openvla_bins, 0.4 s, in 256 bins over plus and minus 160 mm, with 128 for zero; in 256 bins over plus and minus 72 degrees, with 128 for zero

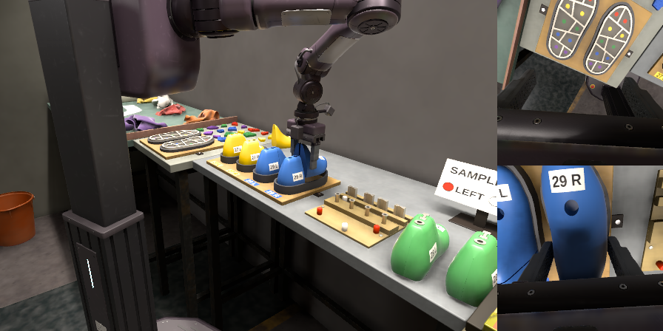R 164 -12 1003, 0 94 35, 59 28 -75, 67. L -324 -400 1356, 0 94 35, 83 19 -52, 110. Base. Camera 430, 0 -94 -35

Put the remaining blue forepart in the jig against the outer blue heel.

125 146 132 128 128 128 133 128 128 128 128 128 128 255 128 128 128
